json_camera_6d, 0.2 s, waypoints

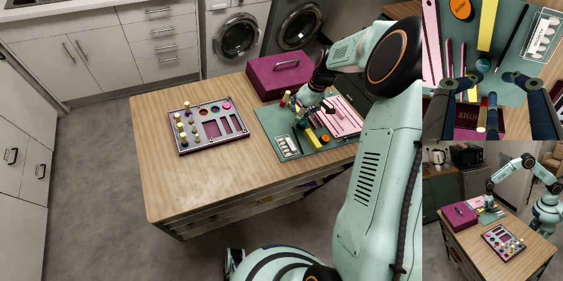R 352 -105 793, -1 51 86, -100 -3 1, 39, tips 0 -27 146, 24 14 147, -24 14 146. Base. Head 7 59. Camera 701, 0 -52 -85
{"arm": {"position": [0.352, -0.105, 0.793], "rotation": [-0.030, 0.857, -0.514, -1.000, -0.029, 0.010], "gripper": 0.039, "thumb": [0.000, -0.027, 0.146], "index": [0.024, 0.014, 0.147], "middle": [-0.024, 0.014, 0.146]}, "base": [0.000, 0.000, 0.000], "head": [0.124, 1.024]}

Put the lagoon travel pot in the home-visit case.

{"arm": {"position": [0.376, -0.098, 0.789], "rotation": [-0.026, 0.854, -0.520, -1.000, -0.021, 0.016], "gripper": 0.039, "thumb": [0.000, -0.027, 0.146], "index": [0.024, 0.014, 0.147], "middle": [-0.024, 0.014, 0.146]}, "base": [0.000, 0.000, 0.000], "head": [0.124, 1.024]}
